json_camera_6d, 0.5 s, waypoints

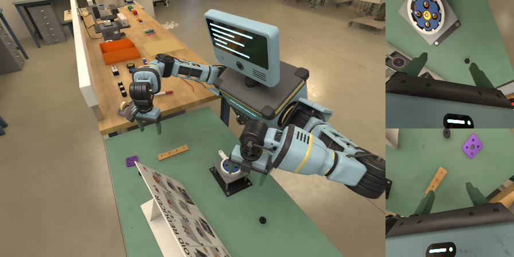R -191 8 950, 5 74 67, -96 -16 24, 76. L 192 170 755, 6 73 68, 89 28 -37, 102. Base. Camera 809, -5 -74 -68
{"right": {"position": [-0.191, 0.008, 0.950], "rotation": [-0.287, 0.656, -0.698, -0.957, -0.158, 0.244], "gripper": 0.076}, "left": {"position": [0.192, 0.170, 0.755], "rotation": [0.462, -0.622, 0.632, 0.885, 0.279, -0.373], "gripper": 0.102}, "base": [0.000, 0.000, 0.000]}

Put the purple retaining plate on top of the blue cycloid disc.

{"right": {"position": [-0.191, 0.007, 0.950], "rotation": [-0.287, 0.655, -0.699, -0.957, -0.159, 0.244], "gripper": 0.076}, "left": {"position": [0.193, 0.170, 0.755], "rotation": [0.462, -0.622, 0.632, 0.885, 0.279, -0.373], "gripper": 0.102}, "base": [0.018, 0.018, 0.162]}
